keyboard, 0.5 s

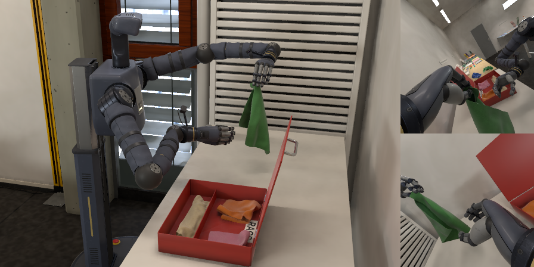R 112 714 1805, 70 17 70, 72 -14 -68, 40, tips 15 19 124, 21 74 125, 4 74 125, -13 75 122, -28 77 109. L 234 543 1890, -27 83 -50, 22 56 80, 0, tips 15 -43 123, 21 -54 126, 4 -53 125, -12 -47 122, -27 -50 109. Base. Camera 1747, 0 38 93, 100 0 0

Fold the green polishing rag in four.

R> x1
